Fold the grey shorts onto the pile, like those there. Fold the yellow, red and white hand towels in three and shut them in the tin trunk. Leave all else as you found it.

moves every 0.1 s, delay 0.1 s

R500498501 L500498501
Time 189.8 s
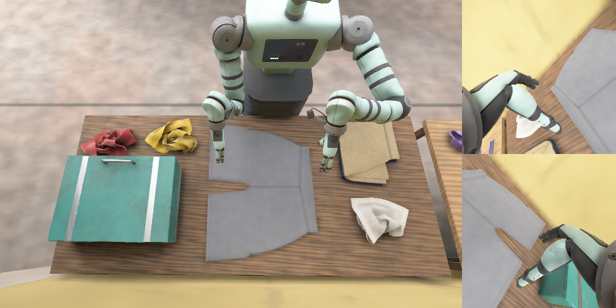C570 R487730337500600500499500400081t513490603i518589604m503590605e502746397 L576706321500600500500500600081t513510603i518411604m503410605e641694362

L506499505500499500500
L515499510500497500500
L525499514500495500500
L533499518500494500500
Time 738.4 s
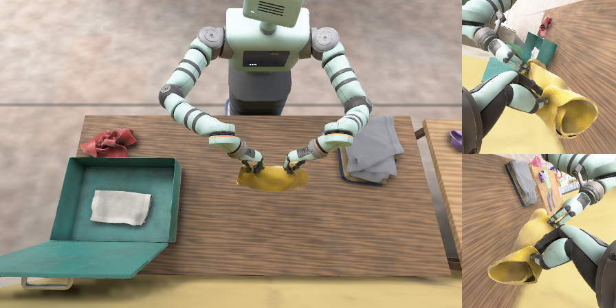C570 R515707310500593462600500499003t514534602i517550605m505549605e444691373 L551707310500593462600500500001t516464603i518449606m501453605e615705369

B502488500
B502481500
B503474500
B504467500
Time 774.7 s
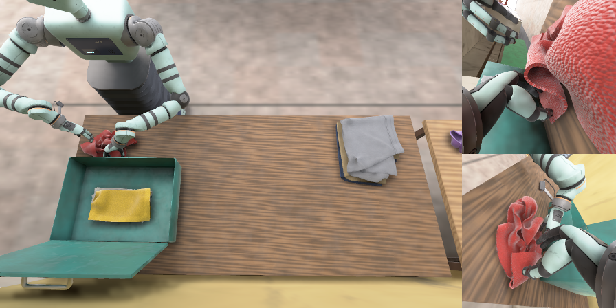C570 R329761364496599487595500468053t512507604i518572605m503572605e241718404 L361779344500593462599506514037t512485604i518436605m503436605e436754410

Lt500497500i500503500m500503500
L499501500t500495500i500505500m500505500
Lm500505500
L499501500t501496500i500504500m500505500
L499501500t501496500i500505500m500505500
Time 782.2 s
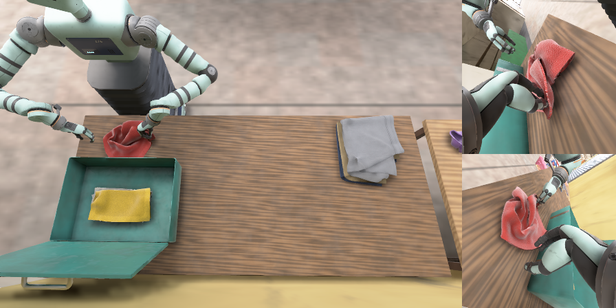C570 R332759361499597477599498488037t513515605i518564606m503564605e243718402 L398774371500596473597506522000t513468605i519454607m504469601e471743439

L507498507
R500498501499499500500 L505499505501499501500
R500498501 L502499503
hold
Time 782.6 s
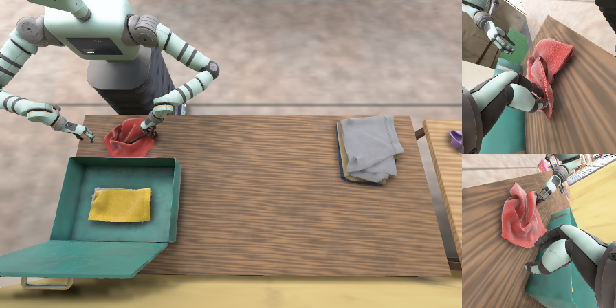C570 R333759360500597475600498491037t513515605i518564606m503564605e244718402 L401774373499597474597507524000t513467605i519454607m504468601e472743442

hold
hold
hold
B500502500
B500508500
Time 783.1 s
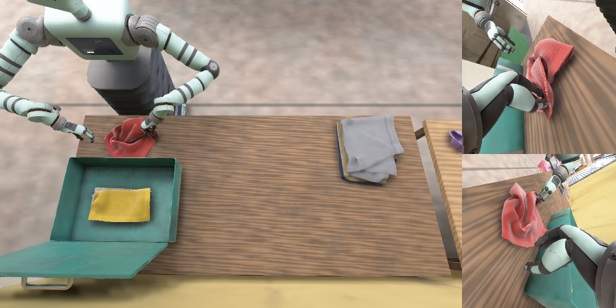C570 R333759360500597475600498491037t513515605i518564606m503564605e244718402 L401774373499597474597507524000t513467605i519454607m504469601e472743442

B500518500
L503499501 B500527500
B500536500
B500544500
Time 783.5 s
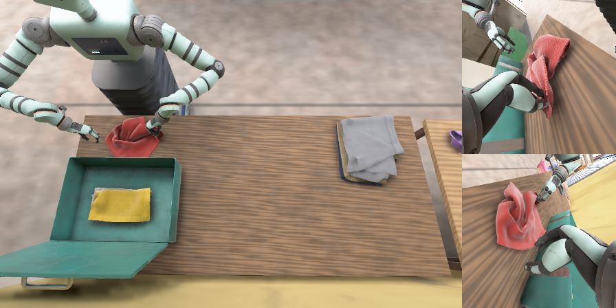C570 R344759360500597476600498491037t513515605i518564606m503564605e255718402 L412773373499597474597507524000t513467605i519454607m504469601e483743442

B500551500
B500556500
B500561500
B500565500
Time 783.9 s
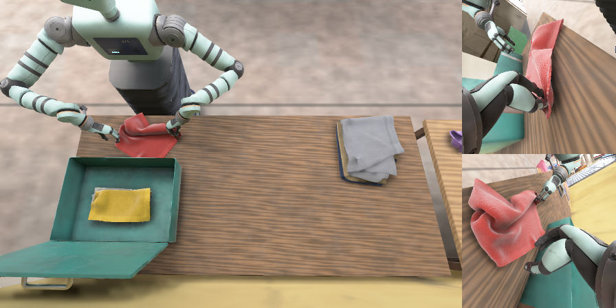C570 R368759360500597475600498491037t513515605i518564606m503564605e279718402 L436774373499597474597507524000t513467605i519454607m504469601e508743441

B500567500
B500568500
B500568500
B500567500
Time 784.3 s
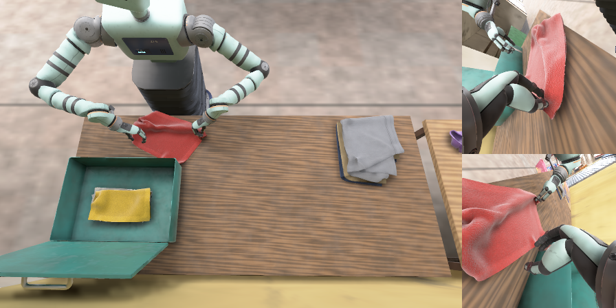C570 R399759360500597476600498491037t513515605i518564606m503564605e309718402 L467774373499597474597507524000t513467605i519454607m504469601e538743441

B500563500
B500559500
B500554501
B500548500
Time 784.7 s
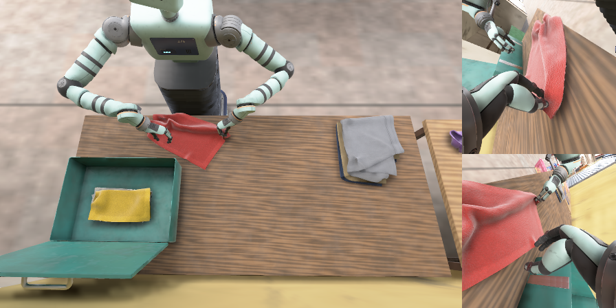C570 R425759359500597475600498491037t513515605i518564606m503564605e336718401 L494774372499597474597507524000t513467605i519454607m504469601e564743441

B500540500
B500532500
B500523500
B500514500
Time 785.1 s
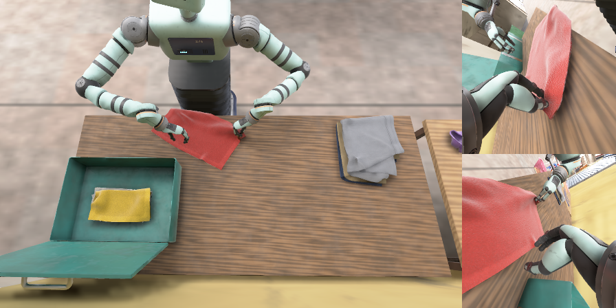C570 R440759359499597475600498491037t513515605i518564606m503564605e350718401 L508774372499597474597507524000t513467605i519454607m504469601e579743440

B500506500
B503507500
B508516500
B513528500
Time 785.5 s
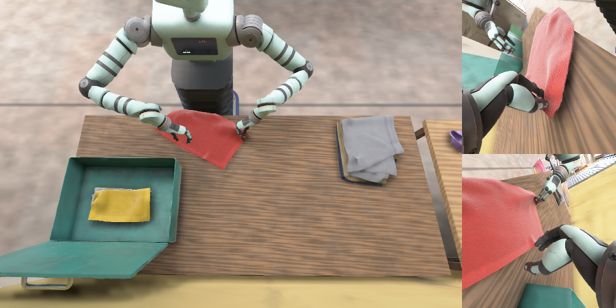C570 R443759358501597475600497491037t513515605i518564606m503564605e355718400 L511773371500597474597507524000t513467605i519454607m504469601e584743439

B517538500
B520547500
B523553500
R500498501 B525556500
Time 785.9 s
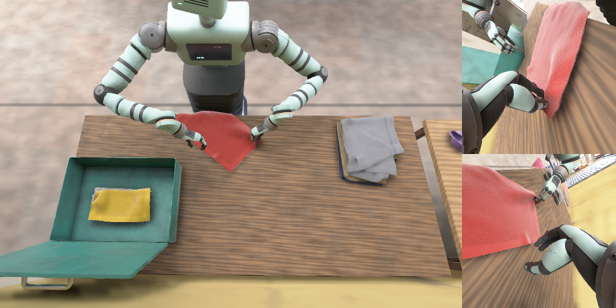C570 R464759349500597476600498491037t513515605i518564606m503564605e375718391 L532774362499597474597507524000t513467605i519454607m504469601e603743430

B526558500
B525556500
B523553501
B521548501
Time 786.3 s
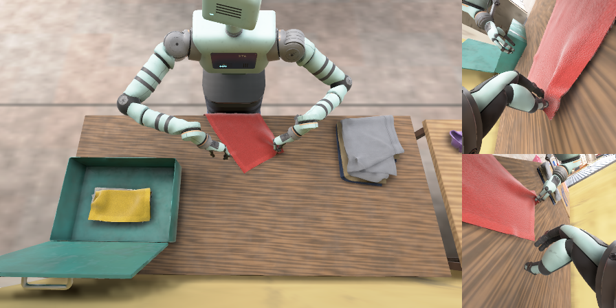C570 R489759337500597476600498491037t513515605i518564606m503564605e400718379 L557774350499597474597507524000t513467605i519454607m504469601e628743419

B518540500
B513530500
R496499502500500499500 B508520500
B504509500
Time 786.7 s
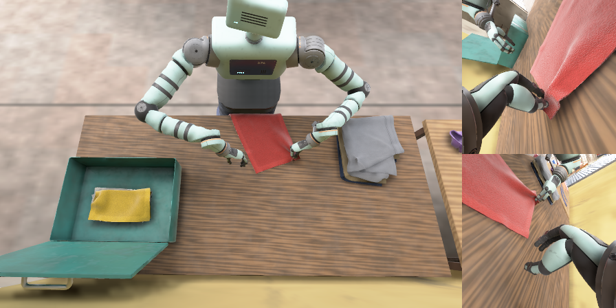C570 R503759331500597476600498491037t513515605i518564606m503564605e413718374 L572774344499597474597507524000t513467605i519454607m504468601e642743413

hold
hold
hold
hold
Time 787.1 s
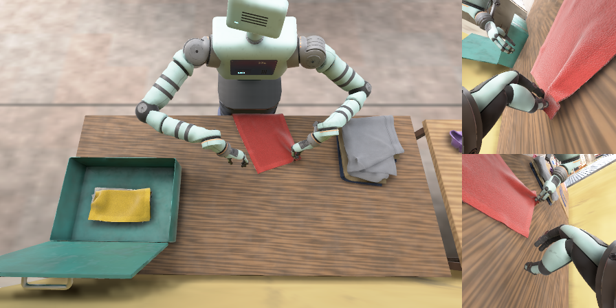C570 R503759331500597476600497491037t513515605i518564606m503564605e414718373 L571773344499597474597507524000t513467605i519454607m504469601e642743413

hold
hold
hold
hold
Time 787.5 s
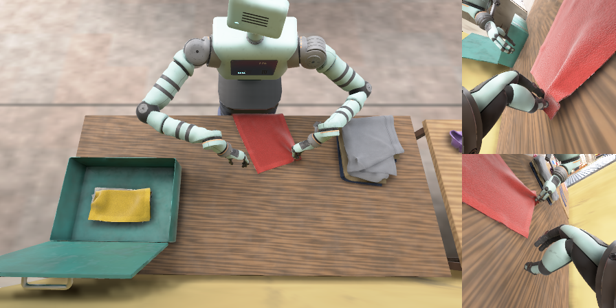C570 R503759331500597476600498491037t513515605i518564606m503564605e414718373 L571774344499597474597507524000t513467605i519454607m504469601e642743413

hold
hold
hold
hold
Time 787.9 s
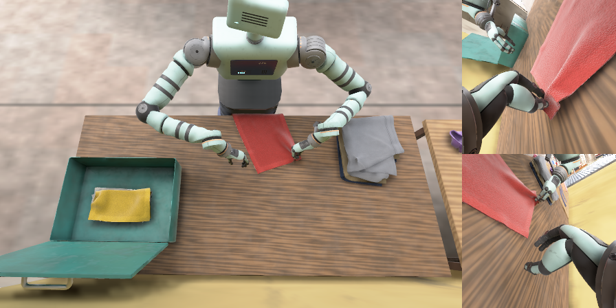C570 R503759331500597476600498491037t513515605i518564606m503564605e414718373 L571774344499597474597507524000t513467605i519454607m504469601e642743413

hold
hold
hold
hold
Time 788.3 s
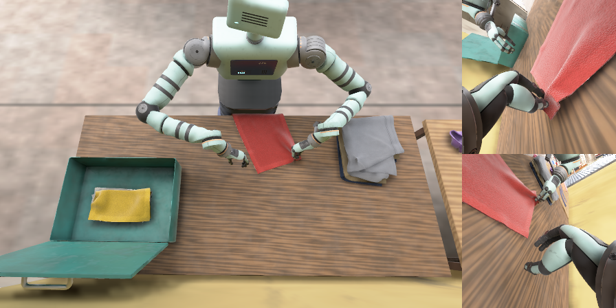C570 R503759331500597476600498491037t513515605i518564606m503564605e414718373 L571774344499597474597507524000t513467605i519454607m504469601e642743413

hold
hold
hold
hold
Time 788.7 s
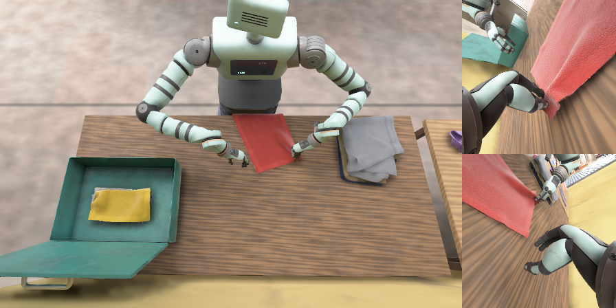C570 R503759331500597476600498491037t513515605i518564606m503564605e414718373 L571774344499597474597507524000t513467605i519454607m504469601e642743413

hold
hold
hold
hold
